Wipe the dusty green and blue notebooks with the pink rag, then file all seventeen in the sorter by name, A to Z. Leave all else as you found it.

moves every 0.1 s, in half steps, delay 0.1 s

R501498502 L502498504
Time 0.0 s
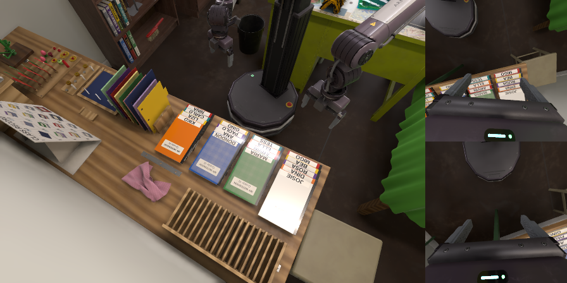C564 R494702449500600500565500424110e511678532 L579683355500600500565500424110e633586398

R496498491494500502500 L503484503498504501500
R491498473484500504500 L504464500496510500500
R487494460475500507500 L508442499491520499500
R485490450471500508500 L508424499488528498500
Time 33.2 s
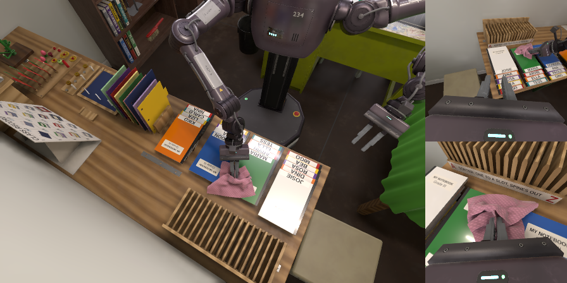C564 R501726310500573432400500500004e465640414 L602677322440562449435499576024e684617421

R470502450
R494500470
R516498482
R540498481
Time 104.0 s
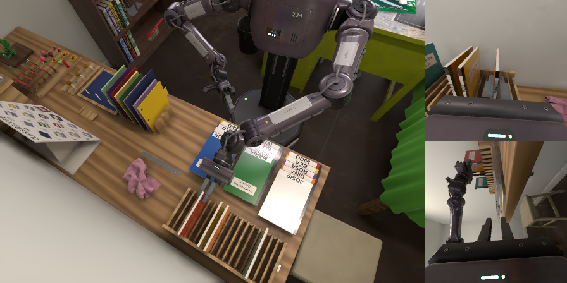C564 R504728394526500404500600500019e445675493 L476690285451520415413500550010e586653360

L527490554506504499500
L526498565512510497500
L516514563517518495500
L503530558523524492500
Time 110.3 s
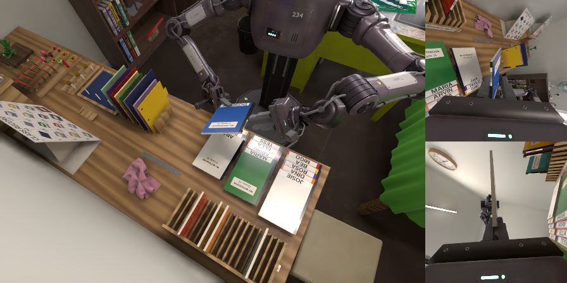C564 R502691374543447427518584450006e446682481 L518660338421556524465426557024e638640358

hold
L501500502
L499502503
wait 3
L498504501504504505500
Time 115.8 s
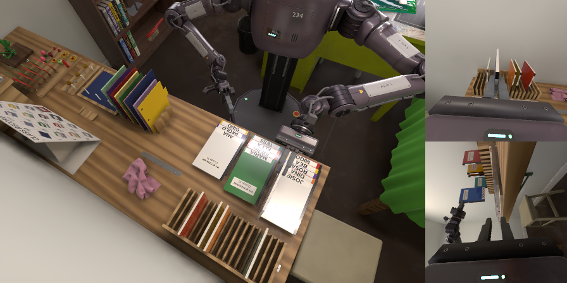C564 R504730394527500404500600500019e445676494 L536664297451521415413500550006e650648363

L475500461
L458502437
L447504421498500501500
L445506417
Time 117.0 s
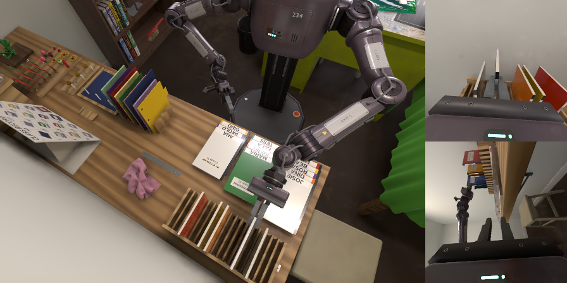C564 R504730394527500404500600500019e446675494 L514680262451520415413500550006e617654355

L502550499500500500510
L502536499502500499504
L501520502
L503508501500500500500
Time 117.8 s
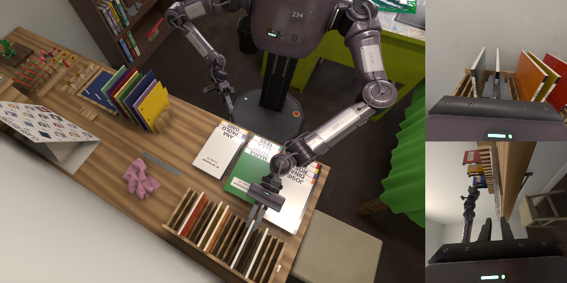C564 R504730394527500404500600500019e446676494 L514690262451520415413500550010e616658355

hold
hold
hold
hold
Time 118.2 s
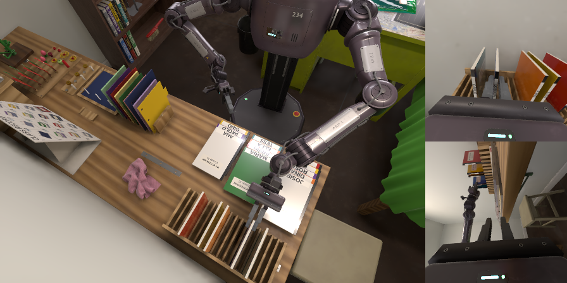C564 R504730394527500404500600500019e446676494 L514690262451521415413500550010e616658355

hold
hold
L513490521
L522486541500502500514
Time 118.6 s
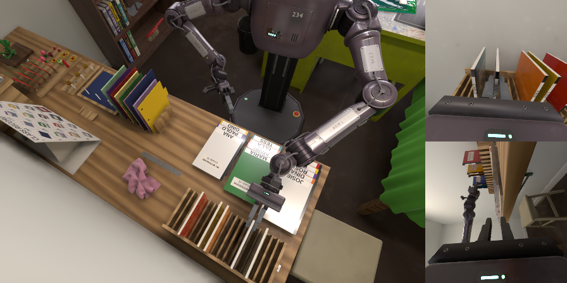C564 R504730394527500404500600500019e446676494 L514690263451521415413500550010e618657355

L520490561506506499500
L505502578512510497500
L481518588517516495500
L461534593523522492500
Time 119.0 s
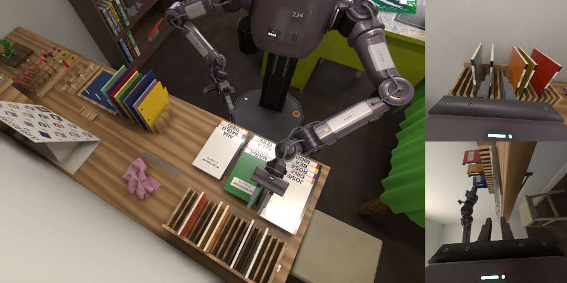C564 R504730394527500404500600500019e446676494 L515690279446528421417498556024e627656356

L453540594527526491500
L454538596527526491500
L455538598527526493500e481500497
L455540598527526493500e477502497
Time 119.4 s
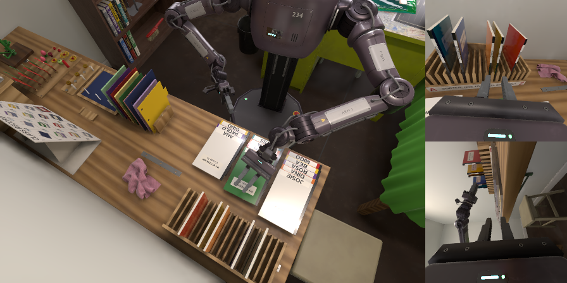C564 R504730394527500404500600500019e445676494 L505699300434546440429490570024e626657356

L454538596527526493500e472504497
L454538596527526491500
L456536597525526492500
L459536598527526493500
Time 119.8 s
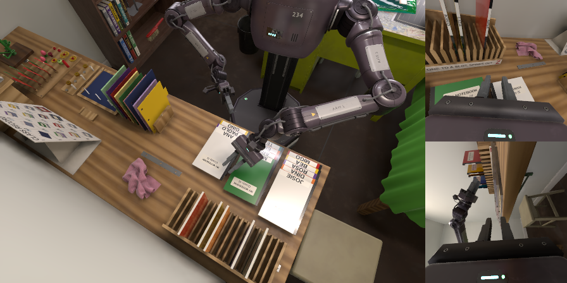C564 R504730394527500404500600500019e446676494 L494708321428560464443479580024e619658355

L459538598527528493500
L459534593525526492500
L467526575521520493500
L479518552516514496500
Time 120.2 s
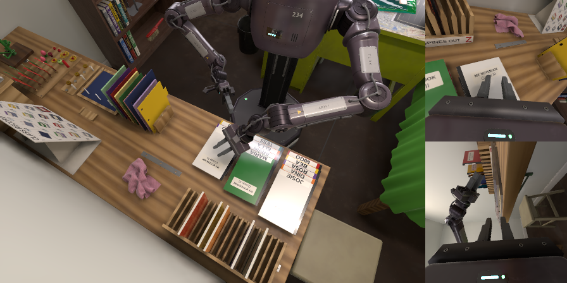C564 R504730394527500404500600500019e445676494 L485716341428568490457467584024e610660356

L491510530
L500502511502502499500
hold
hold
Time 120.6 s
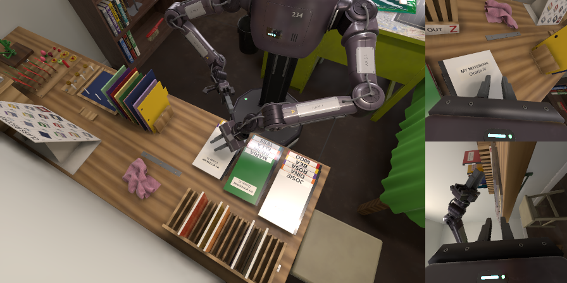C564 R504730394527500404500600500019e446676494 L484717345428570495459464584024e608661356

hold
hold
R503500492 L502528499
R507500482 L500554500
R512500471 L501548502
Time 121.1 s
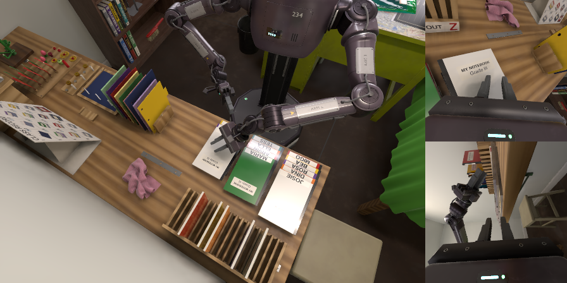C564 R505730392527500404500600500019e446677493 L484724345429570495459464584024e607664357

R511500465 L503524503
R511500469 L513510514
R508500479e503512481 L521506530
R507500491e501506487 L533506551
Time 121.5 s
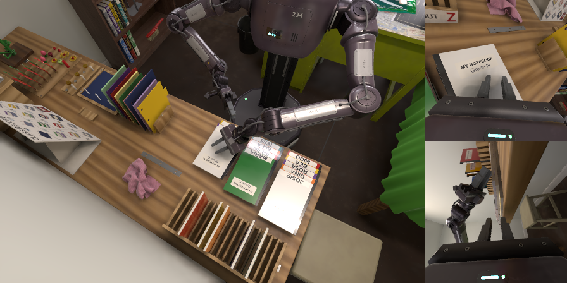C564 R507730386527500404500600499019e447680489 L485726347428569494459464584024e610666357

L542506567
L546506576502502499500
R503498501500502500480 L544506573
R503500497 L536506559
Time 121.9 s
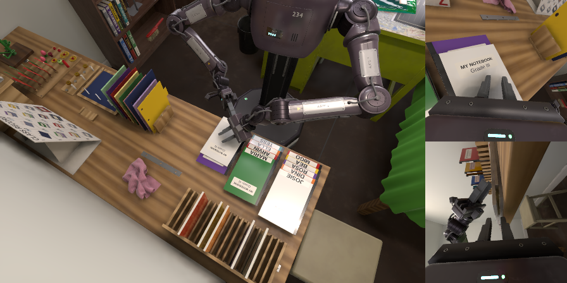C564 R507730386526500403500600500019e447680489 L494726362428569494460464584024e619667358

R504500494500500500500 L524506542e513500501
R502498495 L515506524
hold
hold
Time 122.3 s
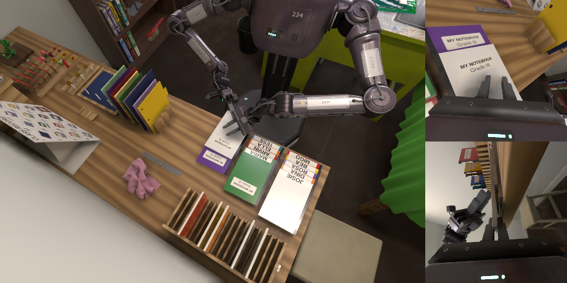C564 R507730385526500404500600500006e447681488 L497726367427569494460465584024e621667358

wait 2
R499488498 L507482506
R499476498 L508456503506502498500
R502460499 L512432482513502501500
R502448499496498500500 L520428465520504502500
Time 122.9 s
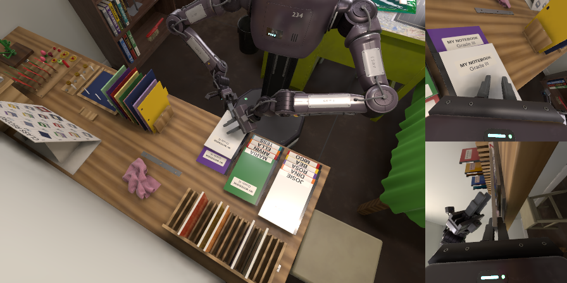C564 R507727384526500403500600500006e446678489 L498720367428569497460462584024e623664357

R500444496488494498500 L527426451523504503500
R498448490483492496500 L530428444521502504500
R496452486479492496500 L532428443519500503500
R494454485477490497500 L533422445516498502500
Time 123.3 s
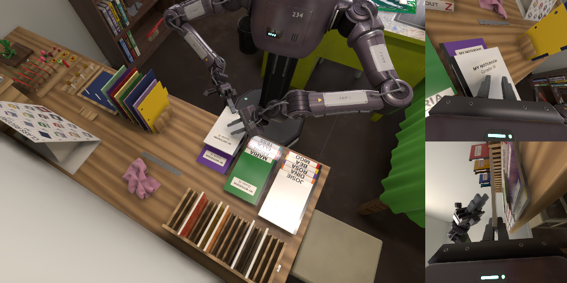C564 R506716383530491405502600492006e444675490 L503704355426567509463448577024e630657357

R495454487476488495500 L535416450514496503500
R495456487476490495500 L536416456512498503500
R496456486474490496500 L532416463512498503500
R495456487474490496500 L529418470512498503500e511462500
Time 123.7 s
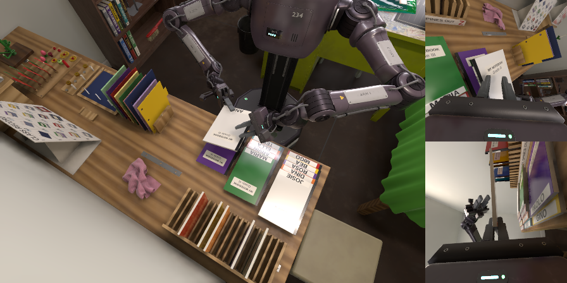C564 R505706379537474411507596475006e444676487 L511686344425564515463439570024e634650357

R495456487476490495500 L526422478512498503500e508466499
R495456487476490495500 L522426486512498503500
R495456487476490495500 L519432490513498505500
R493460490479490496500e503512472 L517438493513498505500
